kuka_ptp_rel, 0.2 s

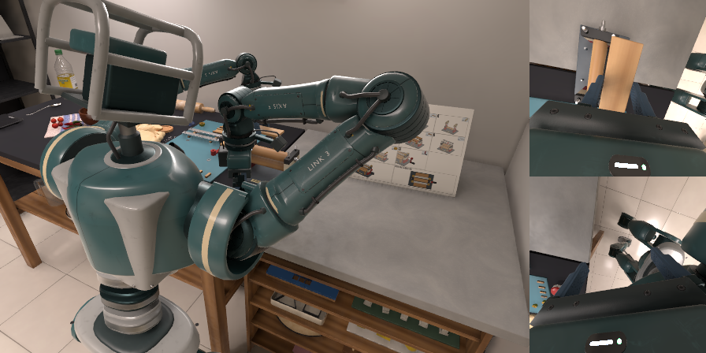R joints 152 40 -104 140 -38 76 -36, 199 -121 1133, 0 -1 -100, -84 -54 1, 110. L joints 105 17 -90 61 -69 89 -41, 565 49 1120, 2 -26 -97, -100 -5 0, 47. Torso joints 405. Base. Camera -325 -495 1573, 73 44 -52, 51 -86 0

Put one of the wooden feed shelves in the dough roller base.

R: PTP_REL {A1 0.02, A2 0.06, A3 0.01, A4 0.07, A5 0.00, A6 -0.01, A7 0.02}
L: PTP_REL {A1 -2.98, A2 1.25, A3 -0.82, A4 2.66, A5 -1.56, A6 -3.41, A7 0.10}
L: GRIP(37.0)
